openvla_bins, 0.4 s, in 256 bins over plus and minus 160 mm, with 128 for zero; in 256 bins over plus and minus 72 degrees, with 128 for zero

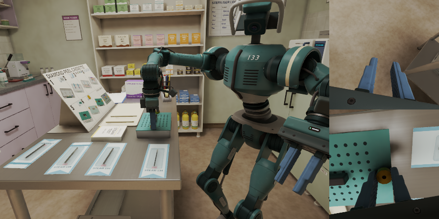R -46 62 792, 3 95 32, 9 32 -94, 24. L 238 138 373, -53 85 -5, -48 -26 84, 24. Base. Camera 367, -3 -95 -32

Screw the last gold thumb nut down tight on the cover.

127 128 128 130 204 153 41 128 128 128 128 128 128 55 128 128 128
